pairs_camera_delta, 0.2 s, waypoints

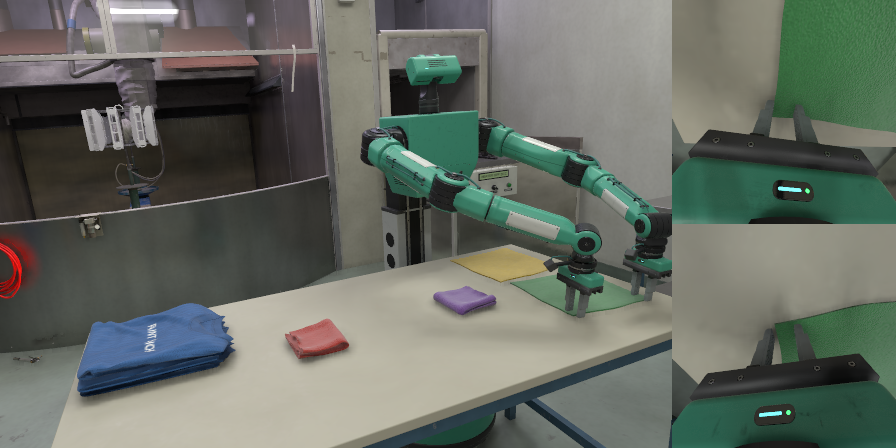R 659 236 1238, 5 95 32, -31 -29 90, 30. L 884 202 1301, 4 95 31, -31 -28 91, 30. Base. Camera 1383, -7 -97 -23

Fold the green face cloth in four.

R: position x=-1 y=+2 z=+1 rotation rx=+0.1 ry=+0.0 rz=+0.2 grip=-3 | L: position x=+0 y=+3 z=+1 rotation rx=+0.7 ry=+0.0 rz=-0.2 grip=-3 | base forward=+0 left=+0 turn_left=+0.0
